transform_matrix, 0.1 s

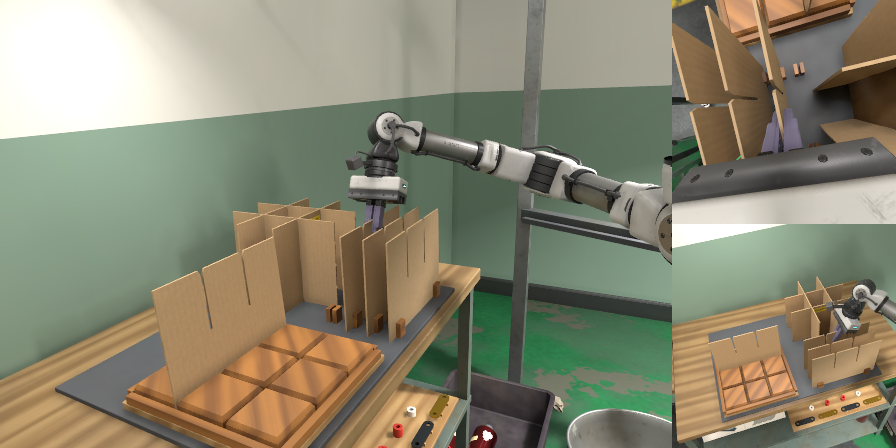R 777 101 163, -9 39 -92, 99 17 -2, 3. Base. Camera 204 884 458, 63 -73 -26, -77 -64 -4
matrix: -0.148 0.985 -0.088 0.777 0.907 0.170 0.385 0.101 0.395 -0.023 -0.919 0.163; gripper: 0.003
base: 0.000 0.000 0.000

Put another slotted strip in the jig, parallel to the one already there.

matrix: -0.149 0.986 -0.081 0.777 0.907 0.168 0.387 0.101 0.395 -0.016 -0.919 0.173; gripper: 0.000
